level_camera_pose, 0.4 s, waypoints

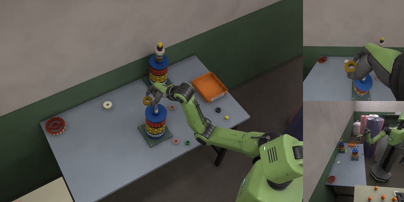R 9 1185 855, -53 84 -11, -26 -3 97, 23, tips 16 20 124, 15 72 125, 6 45 63, -10 43 56. Base. Camera 1590, 1 81 58, 100 -2 0
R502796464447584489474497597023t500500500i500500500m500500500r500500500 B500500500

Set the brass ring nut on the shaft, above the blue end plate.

R503796464447584488474497597008t502523494i503478494 B500500389
